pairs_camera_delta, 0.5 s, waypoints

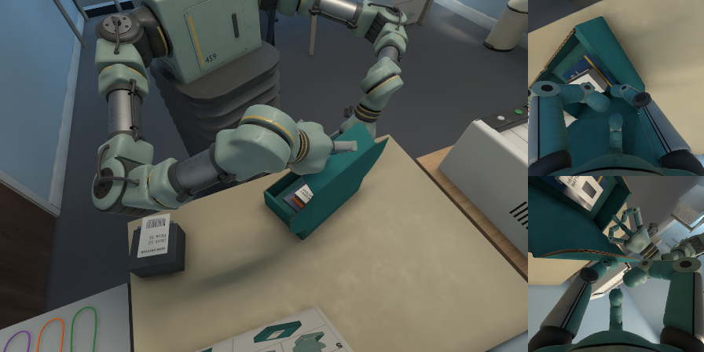R 131 -49 548, 56 0 83, 36 -90 -24, 12, tips 0 -5 149, 16 9 108, -16 9 108. L 234 -42 771, -18 74 64, 79 -28 54, 10, tips 0 -1 146, 16 -9 108, -18 -10 109. Base. Camera 704, -7 -58 -81

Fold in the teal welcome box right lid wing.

R: position x=-55 y=+109 z=-61 rotation rx=-5.7 ry=+3.2 rz=-13.6 grip=-3 thumb thumb_x=+0 thumb_y=+5 thumb_z=-2 index index_x=+0 index_y=+0 index_z=-1 middle middle_x=+0 middle_y=+0 middle_z=+0 | L: position x=+3 y=+5 z=+12 rotation rx=+0.7 ry=+0.3 rz=-0.3 grip=+19 thumb thumb_x=+0 thumb_y=+31 thumb_z=+10 index index_x=+0 index_y=+0 index_z=+0 middle middle_x=+1 middle_y=+0 middle_z=+0 | base forward=+0 left=+0 turn_left=+0.0
